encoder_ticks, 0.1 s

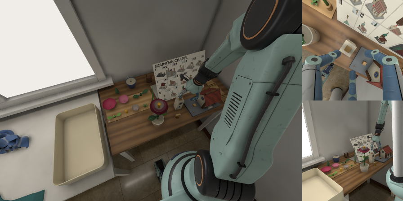R joints 28 20 124 28 27 34, 377 -160 163, 16 10 -98, 8 -99 -9, 68, tips 0 -42 146, 36 21 146, -36 21 146. Torso joints 286. Base. Camera 38 189 763, 52 -17 -84, -31 -95 0
2363,2273,3458,2370,2356,2432,68,0,-42,146,36,21,146,-36,21,146,286,0,0,2048

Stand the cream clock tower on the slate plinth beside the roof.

2338,2275,3485,2432,2318,2449,68,0,-42,146,36,21,146,-36,21,146,286,0,0,2048
